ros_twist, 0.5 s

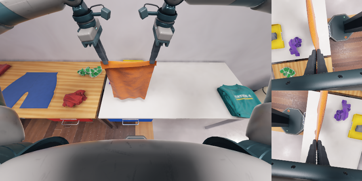R 511 -79 1338, 0 10 -99, 100 0 0, 4. L 509 164 1334, 0 -12 -99, -100 -1 0, 4. Base. Head 0 57. Camera 125 8 1652, 54 0 -84, 0 -100 0

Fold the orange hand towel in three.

right_twist: {linear: {x: 0.001, y: -0.004, z: 0.000}, angular: {x: -0.01, y: 0.00, z: 0.00}}
right_gripper: {position: 0.000}
left_twist: {linear: {x: 0.001, y: -0.006, z: 0.000}, angular: {x: 0.00, y: 0.00, z: 0.00}}
left_gripper: {position: 0.000}
cmd_vel: {linear: {x: 0.034, y: -0.186}, angular: {z: 0.006}}
head: {pan: 0.00, tilt: 0.00}
